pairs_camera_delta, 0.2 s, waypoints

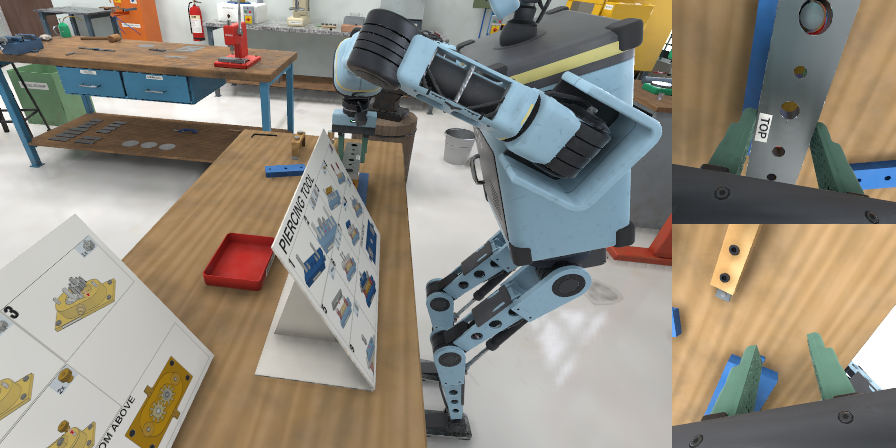R 72 -356 1191, -5 83 56, 84 -27 48, 42. L 44 -183 1011, -4 83 56, -99 -10 7, 48. Base. Camera 1380, 5 -83 -56

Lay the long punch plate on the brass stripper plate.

R: position x=+0 y=+0 z=+0 | L: position x=+0 y=+13 z=+9 rotation rx=+0.1 ry=+0.0 rz=+0.1 grip=-10 | base forward=+0 left=+0 turn_left=+0.0
